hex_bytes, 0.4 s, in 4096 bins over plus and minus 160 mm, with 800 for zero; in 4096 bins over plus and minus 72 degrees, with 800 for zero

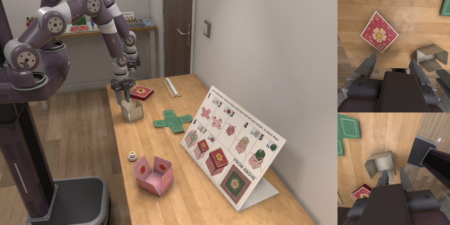R -228 720 1215, -1 100 -1, -81 -1 -59, 34. L -201 695 1410, 0 100 0, 11 0 -99, 94. Base. Camera 835, 0 55 84, 100 1 0

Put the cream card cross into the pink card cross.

7FD7F1986800800806A45800800800800800800012800800800
